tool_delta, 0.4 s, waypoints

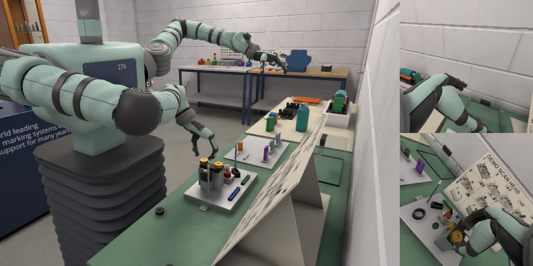R 7 345 714, 0 100 0, 89 0 -46, 35, tips 12 16 104, 20 63 105, 5 63 105. L 288 129 1009, 12 64 -76, -99 0 -15, 81, tips 13 9 104, 18 -86 105, 4 -88 105. Base. Camera 469, -1 36 93, 100 2 0

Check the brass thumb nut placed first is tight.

R499511494500500470499t500500500i500500500m500500500 L500500500500500501500t500501500i500498500m500500500 B500500500
